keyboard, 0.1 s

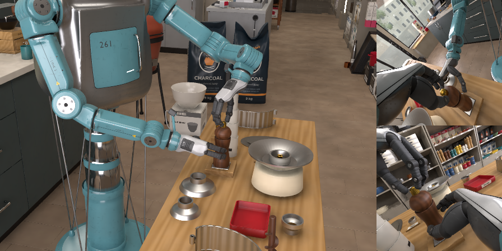R 106 625 1323, 72 39 57, 62 0 -79, 49, tips 16 17 124, 21 79 125, 4 83 125. L 127 528 1335, 0 100 -1, 64 1 77, 28, tips 16 -27 124, 24 -69 125, 6 -70 125. Base. Camera 1490, 1 38 92, 100 -2 0

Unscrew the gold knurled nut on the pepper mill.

R> d4 f1 w2 q1 z10 L> f1 e6 z2 thumb -1 3 1 index 0 -1 1 middle 0 0 1
